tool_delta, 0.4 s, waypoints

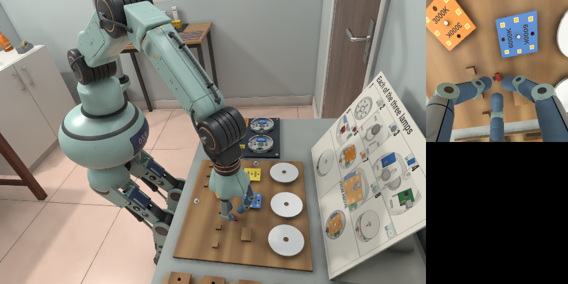R -29 570 448, 0 100 0, 62 0 -78, 17, tips 0 -17 147, 14 8 147, -14 8 146. Base. Camera 617, -9 61 79, 99 14 0

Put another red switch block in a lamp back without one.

R502501502500500439501t500500500i500500500m500500500 B500500500
